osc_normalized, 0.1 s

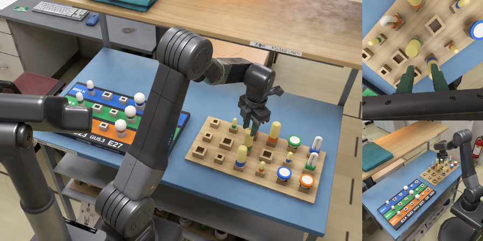R 543 -227 1023, 0 1 -100, -63 -78 -1, 31. Base. Camera -411 -335 1997, 66 25 -71, 36 -93 1

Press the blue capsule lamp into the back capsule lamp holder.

[0.027, -0.163, -0.024, 0.000, -0.001, 0.141, 0.44, 0.000, 0.000, 0.000]
